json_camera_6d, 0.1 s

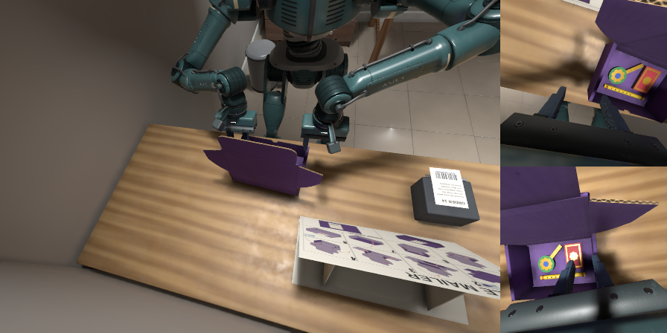R -33 -59 713, 6 73 68, -97 -12 21, 32. L 201 -55 667, 12 46 88, -97 -12 20, 64. Base. Camera 726, -13 -47 -88
{"right": {"position": [-0.033, -0.059, 0.713], "rotation": [-0.235, 0.673, -0.701, -0.970, -0.115, 0.214], "gripper": 0.032}, "left": {"position": [0.201, -0.055, 0.667], "rotation": [-0.199, 0.879, -0.434, -0.972, -0.120, 0.201], "gripper": 0.064}, "base": [0.000, 0.000, 0.000]}

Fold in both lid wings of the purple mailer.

{"right": {"position": [-0.034, -0.060, 0.713], "rotation": [-0.235, 0.672, -0.702, -0.970, -0.114, 0.216], "gripper": 0.032}, "left": {"position": [0.200, -0.056, 0.667], "rotation": [-0.199, 0.878, -0.435, -0.972, -0.120, 0.202], "gripper": 0.064}, "base": [0.006, 0.015, 0.014]}
